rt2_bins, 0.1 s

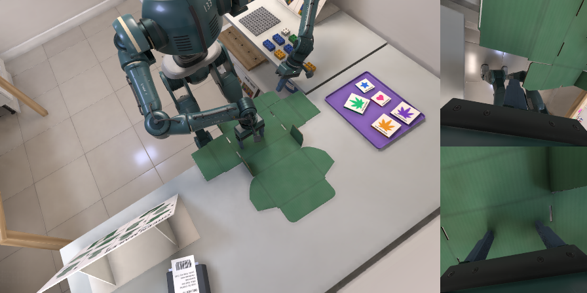R 455 -4 815, 9 0 -100, 2 -100 0, 88. L 305 246 805, 2 -50 -87, 2 -87 50, 0. Base. Camera 875 -247 1765, -44 11 -89, 51 85 -14

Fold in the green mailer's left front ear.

0 128 128 128 128 128 128 51 128 118 127 128 128 128 255 128 128 128
